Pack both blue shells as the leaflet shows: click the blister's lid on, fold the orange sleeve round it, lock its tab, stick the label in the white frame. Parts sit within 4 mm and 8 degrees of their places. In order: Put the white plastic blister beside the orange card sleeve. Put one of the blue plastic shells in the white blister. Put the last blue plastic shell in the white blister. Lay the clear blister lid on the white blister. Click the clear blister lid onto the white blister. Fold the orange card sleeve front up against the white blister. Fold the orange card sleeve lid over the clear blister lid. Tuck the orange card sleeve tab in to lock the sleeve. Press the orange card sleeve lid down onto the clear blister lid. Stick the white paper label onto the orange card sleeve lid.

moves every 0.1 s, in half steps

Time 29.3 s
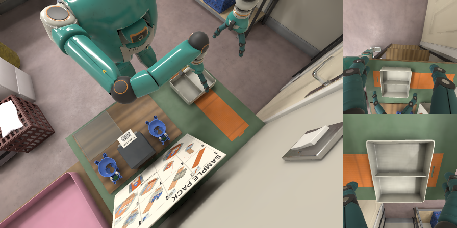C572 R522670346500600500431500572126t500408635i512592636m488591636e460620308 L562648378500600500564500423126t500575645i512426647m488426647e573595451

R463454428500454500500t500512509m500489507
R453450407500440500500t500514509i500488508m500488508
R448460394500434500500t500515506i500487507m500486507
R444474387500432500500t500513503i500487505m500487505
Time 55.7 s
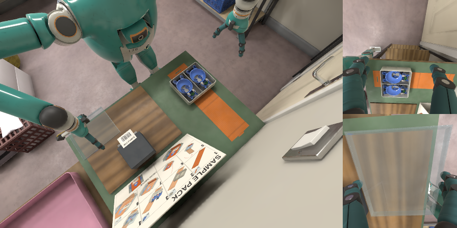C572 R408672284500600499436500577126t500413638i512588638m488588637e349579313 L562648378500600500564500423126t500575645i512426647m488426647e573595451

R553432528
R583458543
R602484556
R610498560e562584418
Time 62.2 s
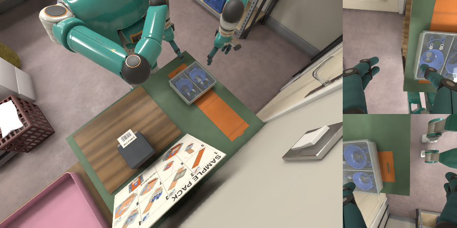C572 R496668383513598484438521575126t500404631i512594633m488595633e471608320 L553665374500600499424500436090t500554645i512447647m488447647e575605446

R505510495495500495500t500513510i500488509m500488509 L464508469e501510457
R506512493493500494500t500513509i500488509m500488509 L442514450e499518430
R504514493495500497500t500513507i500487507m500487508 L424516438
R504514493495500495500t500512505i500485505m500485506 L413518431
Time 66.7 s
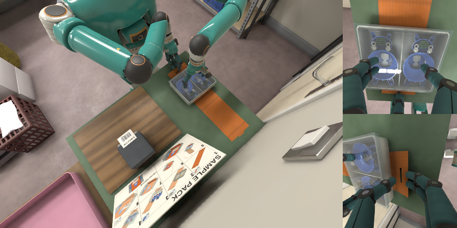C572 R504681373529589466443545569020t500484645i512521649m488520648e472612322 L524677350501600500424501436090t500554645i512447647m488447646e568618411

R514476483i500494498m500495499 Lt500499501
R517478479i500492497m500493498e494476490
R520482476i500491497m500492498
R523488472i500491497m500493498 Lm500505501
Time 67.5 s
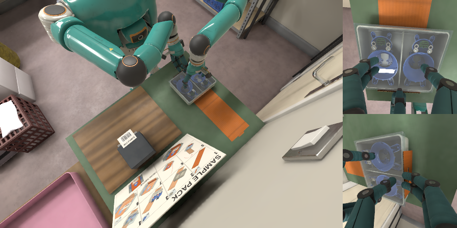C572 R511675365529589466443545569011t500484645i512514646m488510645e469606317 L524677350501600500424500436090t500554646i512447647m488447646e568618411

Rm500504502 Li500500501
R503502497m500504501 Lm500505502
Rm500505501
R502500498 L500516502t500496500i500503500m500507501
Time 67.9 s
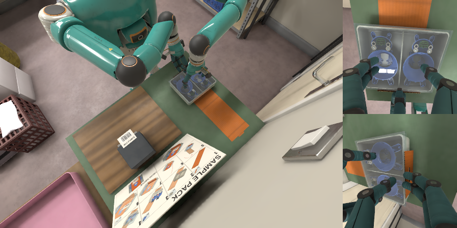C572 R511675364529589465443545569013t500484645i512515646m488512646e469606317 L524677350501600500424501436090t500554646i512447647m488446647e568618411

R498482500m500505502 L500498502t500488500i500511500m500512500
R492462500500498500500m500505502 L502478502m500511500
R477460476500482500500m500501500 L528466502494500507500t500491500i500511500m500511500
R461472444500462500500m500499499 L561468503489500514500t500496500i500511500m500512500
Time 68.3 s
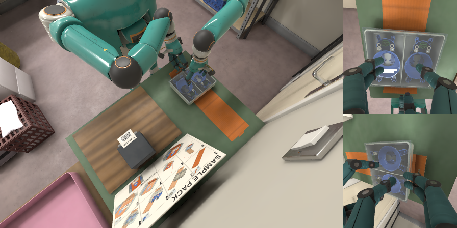C572 R508668361532589468437545563015t500484645i512515647m488516647e466602313 L528672351498600497424496436067t500543646i512459647m488458647e569616413

R459486417500448500500e391468402 L587478497485500519500t500497500i500512500m500512500
R466494404500442500500e366470402 L597486487483502521500t500495500i500512500m500512500
R492496400500438500500e358478419 L602494466481502522500t500489500i500513500m500512500e511500550
R522498402500438500500e374486441 L597498444481500522500t500488500i500513500m500513500
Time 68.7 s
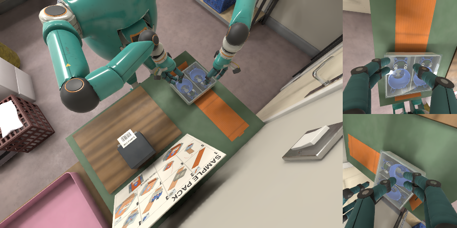C572 R504666341543589485416545530014t500484645i512515647m488515646e439596293 L549669345482597484425476438045t500535646i512473647m488473647e574615428

R546500404500438498500e407488467 L590500426481500522500t500488500i500513500m500513500
R557504412500438500500e444488483 L580508420483500523500t500487500i500506500m500506500
R565502420498444498500e479490495 L564512426483500519500t500487500i500506500m500506500
R568502427498450498500e504502501 L548518441487500513500t500490497i500510497m500510497
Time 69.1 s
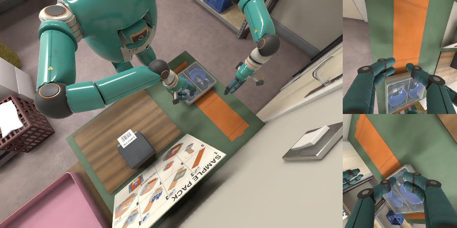C572 R515667324546589503411546497014t500484645i512515647m488515646e426593288 L564670331468591474430459441022t500522646i512482647m488482647e571619420

R567504431498452498500e520520502 L537522453490500510500t500497500i500503500m500503500
R568506435498450498500e532540505 L525528461t500492498i500506498m500506498
R568508435498450498500e543562510 L518534467t500483493i500511495m500511495
R565508439500452498500e558566517 L514532472t500500501i500497501m500498501
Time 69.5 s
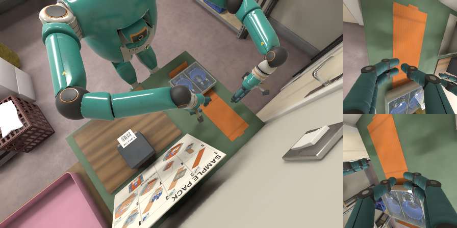C572 R532668309542589521420546462014t500484645i512515647m488515646e433601290 L571676321464588469432453444000t500507641i512493644m488493644e567623410

R555518447500458500500 L510534482i500494502
R552520452498462498500 L507530485m500492503
R546528459498472498500 L507516489
R538542468 L501508496500500500500
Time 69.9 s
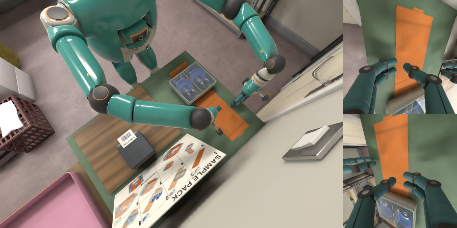C572 R542674300535588531432547444014t500484645i512515647m488515646e448612297 L572682318464588470432453444013t500516646i512486647m488485647e564625405

R530544474
R523542481
R513530487
hold
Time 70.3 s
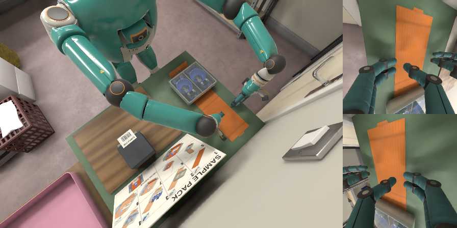C572 R547681296535588531432547444014t500484645i512515647m488515646e457618305 L572682318464588470432453444014t500516646i512485647m488485647e564625405

hold
hold
R502512500 L498512498
R504522499 L497524495
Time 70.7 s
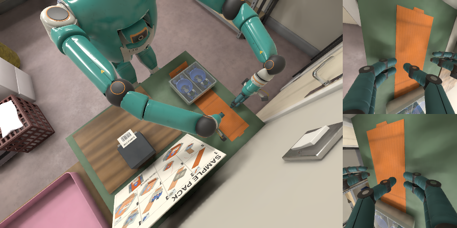C572 R547682296536588530432547444014t500484645i512515647m488515646e457618305 L572682318464588469432453444014t500516646i512485647m488485647e564625405

R504524501 L495526495
R502518500498500498500 L497518495
R502514500 L497514497
R502510500500500500500 L497512497
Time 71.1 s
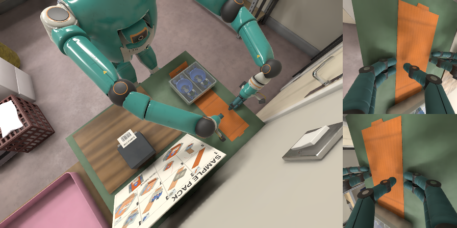C572 R547686296537588530432547443014t500484645i512515647m488515646e458621306 L571687317464588470432453444013t500516646i512485646m488486646e563627403

R503506503
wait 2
Lm500498501
L498504498i500498501
R505502503i500501501m500501501 L495504495
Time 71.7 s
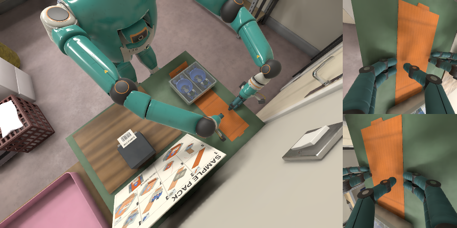C572 R548687296536588530432547443013t500484645i512514646m488514646e459621307 L571687317464588470432453444013t500516646i512486646m488486646e563628403

R509502506 L490502492
R510500508 L490502492m500498501
R508498508498500498500 L489500493498500500500m500498501
R506494508494500492500 L491496496491500496500
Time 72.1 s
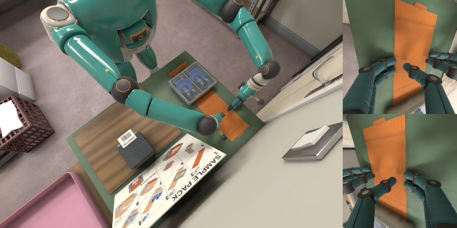C572 R549686297537588529432547443016t500484645i512517647m488517647e460621308 L570687316465588469432453444015t500516646i512483647m488483647e563627403

R503488507491500484500 L492490500484500496500
R496478507492498474500i500497499 L493480505474502498500
R490470508492496463500i500496499m500496499 L493470511463504500500i500503499m500503499
R485468511493494459500i500495498m500495499 L493468515457506501500
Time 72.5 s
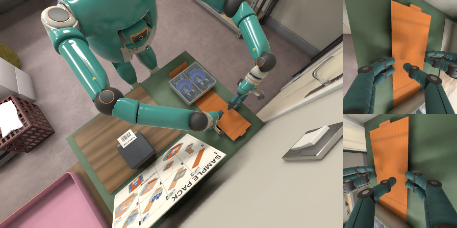C572 R548682298551582524442554439018t500484645i512519648m488519648e446620297 L569683317467583454430446453018t500516646i512481648m488481648e568630415

R485468511491492457500i500494498m500494499 L492468517455508500500i500505498m500504499
R485468511491490457500i500494498m500494498 L492468517455510500500i500505498m500505499
R485468513491490457500i500494498m500494498 L490470516457510499500i500506498
R486470515484492462500i500494498m500494498 L486470515459508491500i500506498m500505498
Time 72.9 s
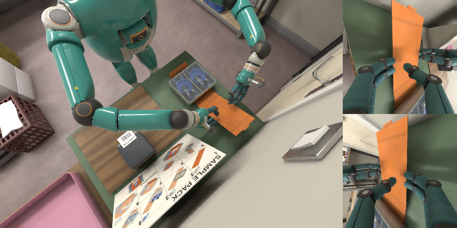C572 R545675300573564522465564432015t500484645i512516647m488517647e429623289 L568676320465565432427436477016t500516646i512483647m488483647e570636432

R488470518475496468500 L482470514463506483500m500505498
R489472520473498473500e472470489 L482472514468504480500i500506499
R491478523477496476500i500499500e473496494 L482478514471502481500i500506499m500505499
R491480523478496479500i500502501m500495499e467544501 L482480514473502482500
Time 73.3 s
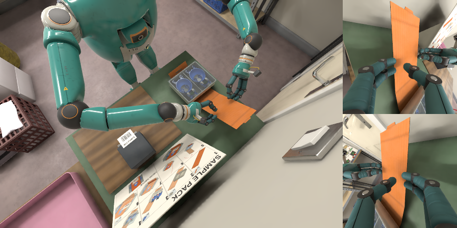C572 R542668303585551514479556420013t500484645i512512646m488516647e421619287 L566669324472551419418444493014t500516646i512484647m488485646e569638445

R486484526475498476500i500503501e459586511 L478482516472502477500m500504499
R486476524469500473500e455594519 L476474517467502474500
R483480523469500473500m500493498e460590524 L477480521466502476500
R480486514475500476500e461578526 L485488523472502479500
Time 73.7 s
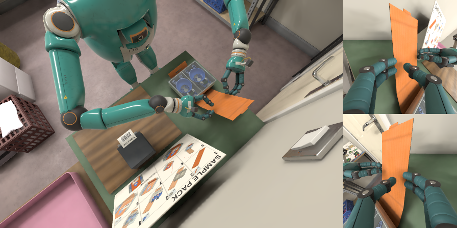C572 R538664308593538505489540409014t500484645i512514646m488516647e411637290 L562665328480537409409459504013t500516646i512485647m488486646e567641455

R477492495487502487500m500493498e465544517 L505492522
R476500478m500497499 L522496519i500502499m500501500
R486504482m500502501 L520502513502500502500i500498501m500498501
R496502491502500500500m500504501 Li500496501m500497501
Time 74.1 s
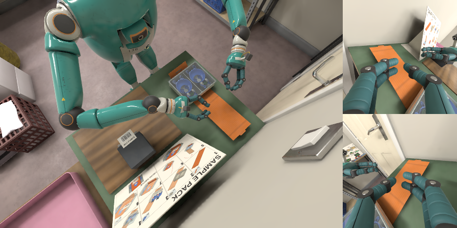C572 R534663306595532502490536407012t500484645i512514646m488511645e405642291 L564664332481533407407464507011t500516646i512489646m488488646e566642460

Rm500504501
hold
R498500502503500505500t500495500i500505500m500506500 L502502498503500503500t500504500i500495500m500495500
R493498503513504523500t500487500i500514500m500514500 L514514491519500515500t500513500i500487500m500487500
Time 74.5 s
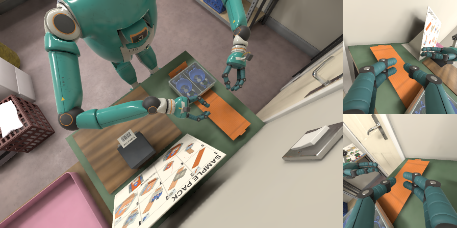C572 R534663305594534503490537408015t500483645i512515646m488515646e405640291 L565664332480533408408462506015t500517646i512484647m488485647e566642460

R489494504524510540500t500479500i500521500m500522500 L529524482535500528500t500520500i500480500m500479500
R487492503530512550500t500477500i500524500m500524500 L535524473545500537500t500524500i500476500m500476500
R487496503533512555500 L536524467547498539500m500482500
R487494501532512557500 L536522457537486535500
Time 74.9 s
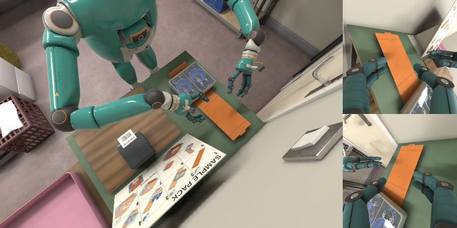C572 R531662306578563505467547418063t500459646i512539647m488539647e413624286 L571670327470552420420441492063t500541646i512461647m488461647e570638445

R488494506532512557500 L539522447530474529500
R490494506534512557500 L539518437527468527500
R490496508533510555500 L539514429525466526500
R483498511530510548500 L539514427525464526500
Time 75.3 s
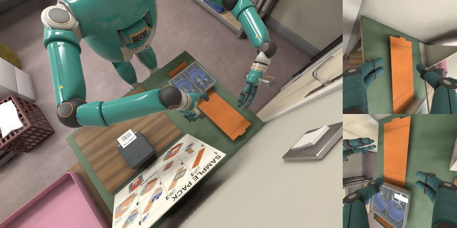C572 R528662307547586518441546434069t500456646i512543647m488543646e426614288 L580674314473562426440429463070t500544646i512457647m488457647e569635427

R474500517522508540500 L538514431525466524500
R450504538511504525500 L529510443520472519500
R429510560499502512500 L519508459515480514500
R417518576494502509500 L511504480508488508500
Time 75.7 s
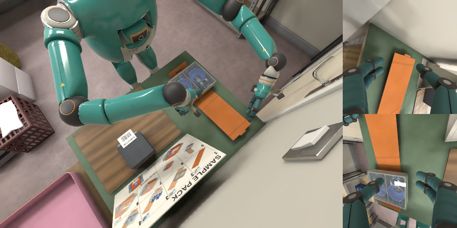C572 R519663313530592525429539441069t500456646i512543647m488543646e426612287 L586677302477568431459429443070t500544646i512457647m488457647e564630407

R416518583494500507500
R415520585494498507500
R418524582496500509500e477494495
R434530567496500507500
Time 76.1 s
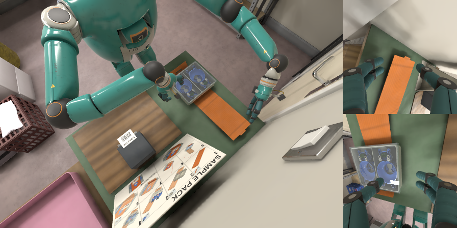C572 R498668333525595520427532439069t500456646i512543647m488543646e418611285 L587677301478570432463429440070t500544646i512457647m488457647e563630406

R454536549497500505500
R475542527
R492540510
R498524502
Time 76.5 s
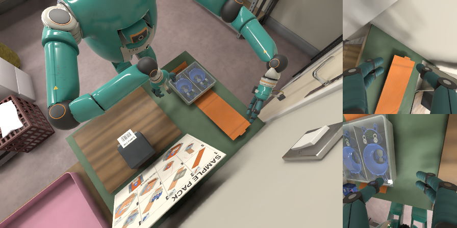C572 R491676340523596518426529439069t500456646i512543647m488543646e418615286 L587677301478570432463429440070t500544646i512457647m488457647e564630406

hold
R500500500
hold
R500502500 L498504498
R497512503 L488516491
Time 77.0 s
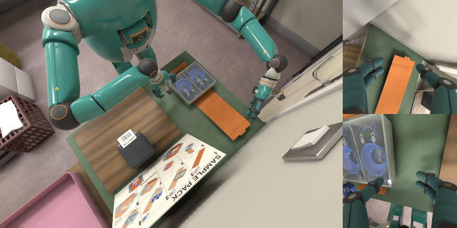C572 R491677340523596518426529439069t500456646i512543647m488543646e418616286 L587677301478570432463429440070t500544646i512457647m488457647e563630406

R494520507 L473524482500500498500
R495518503500498500500 L463516473
R500512500 L463492473500502500500
R500506500 L472458486500508502500
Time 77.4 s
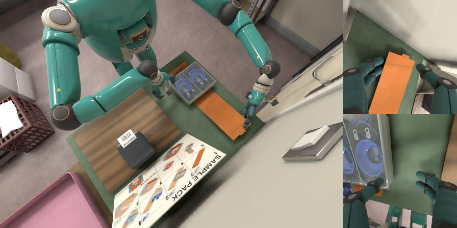C572 R491680340523596519427529438070t500456645i512543647m488543646e417618286 L580679296478570432462430440070t500544646i512457647m488457647e562631403

L479430501497514503500
L484412515496520507500
L480408526498524510500
L475408531500526510500
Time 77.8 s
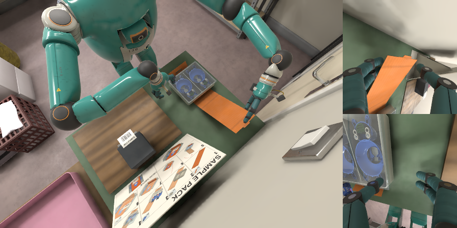C572 R491680340523596519427530438070t500456645i512543647m488543646e417618286 L575662298466567434458427447070t500544646i512457647m488457647e564624405

L469414538500526508500
L463416545500526510500
L458424552502524509500
L452434559503522507500
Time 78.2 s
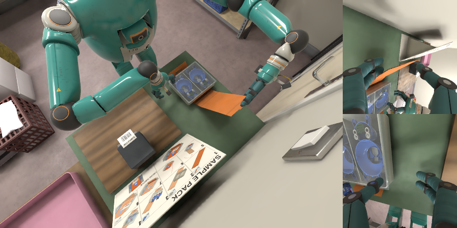C572 R491680340523596519427530438070t500456645i512543647m488543646e417618286 L567644308450565442453424455070t500544646i512457647m488457647e568618410

L447444564503520505500
L443456569503516503500
L439466572503510503500
Rt500501500 L438478574503506503500
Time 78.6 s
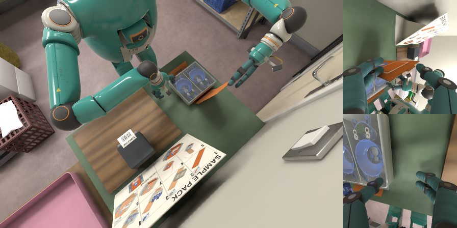C572 R491680340523595519427530438070t500456645i512543647m488543646e417618286 L554633323443565450450424459070t500544646i512457647m488457647e572616422

L436490576502502500500
L434508573505500495500e511488576
L435526571511502488500
Rt500501501 L436542566516502485500
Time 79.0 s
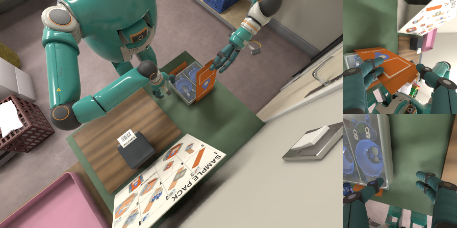C572 R491680341523596519427530438070t500456645i512543647m488543646e417618286 L540634339445569453447428456070t500544646i512457647m488457647e575614438

L439554560516500483500
L444564555517500479500
L451572546519500478500
Rt500501500 L462582532521500478500
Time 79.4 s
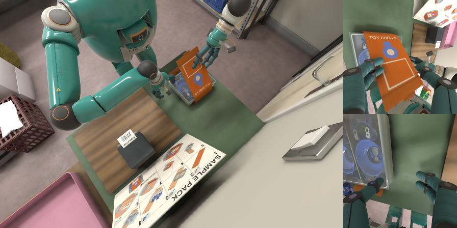C572 R491680341523595519427530438069t500456646i512543647m488543646e417618286 L528648351457582463437443447070t500544646i512457647m488457647e575612443

L474588517522500476500
L485584503520500476500
L495572493517500477500
L505558489517500477500
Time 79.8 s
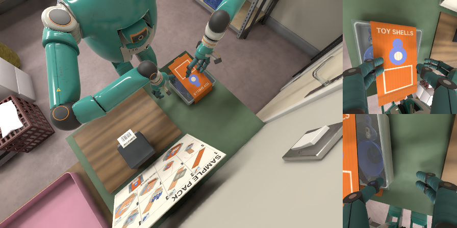C572 R491680340523595519427530438070t500456646i512543647m488543646e417618286 L524666353472593476429463440070t500544646i512457647m488457647e574617434

L509548488520500474500
L511542488531500464500
R500500500t500501500 L514532493534498458500
R500484502 L518516504526500467500
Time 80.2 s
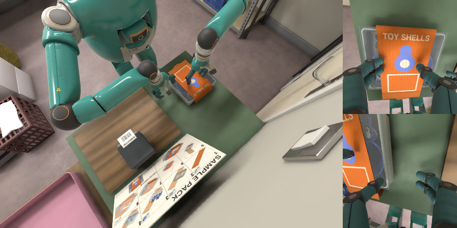C572 R490680340523596519427530438069t500456646i512543647m488543646e417618286 L527675351496600497423495436069t500544646i512459646m488458647e570618416

R498468510499500504500 L521510515514500483500
R491464533492500510500 L515510516506500491500t500499500
R485472556484500517500t500499500 L508516512505500495500
R492482572472502516500 L504516509t500493500
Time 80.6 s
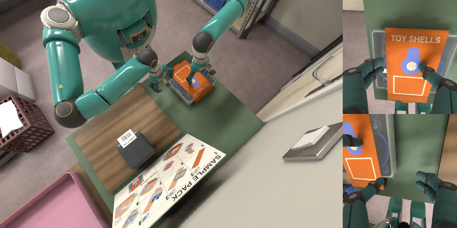C572 R488674347516598513425521437069t500457646i512543647m488543646e426614287 L529675353504600502423505436075t500550645i512458647m488457647e570616414

R505490579462502512500e647468558 Lt500491500
R518498582456500506500 Lt500490500
R526504576454500502500 Lt500489501
R523506561464502498500 Lt500488501
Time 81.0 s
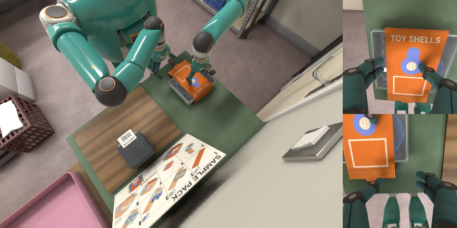C572 R491673363511598482424497435070t500456646i512543647m488543646e458608305 L529676353504600502423504436075t500550645i512457647m488457647e570617414

R517504543474502498500 Lt500487501
R508502520486500499500 Lt500486500
Lt500486500
Lt500487500
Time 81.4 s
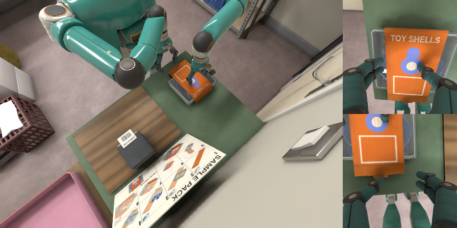C572 R493673369513594469424490436070t500456646i512543647m488543646e468607315 L529676353504600502423504436071t500546645i512457647m488457647e570617414

Lt500488500
R502500500 Lt500489500
hold
R504500501
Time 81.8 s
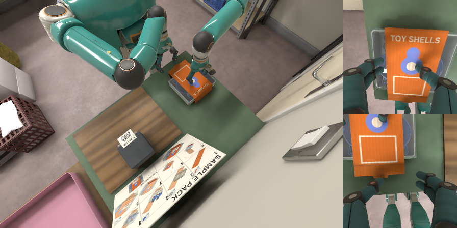C572 R493673369513594470424490436070t500456646i512543647m488543646e467607315 L529675353504600502423504436067t500542645i512457647m488457647e570616414

Lt500492501
Lt500494501
hold
Lt500495501
Lt500496501
R504508499 Lt500497500
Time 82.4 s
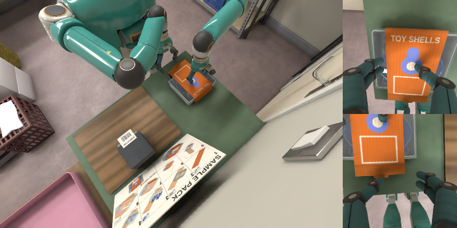C572 R493673369513594470424490436070t500456646i512543647m488543646e468607315 L529675353504600502423504436066t500541646i512457647m488457647e570616414

R505518497
R505524497 Lt500498500
R502524498502500502500
R502520498 Lt500499501
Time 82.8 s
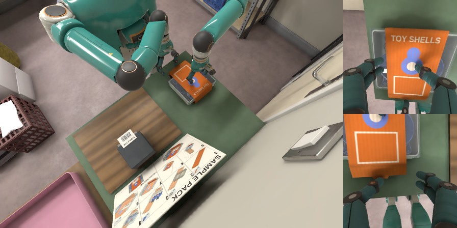C572 R494678369512595470424490436070t500456646i512543647m488543646e468609315 L529675354504600502423504436067t500541645i512457647m488457647e570616414

R502516498
R500512498 Lt500500501
hold
Lt500500501
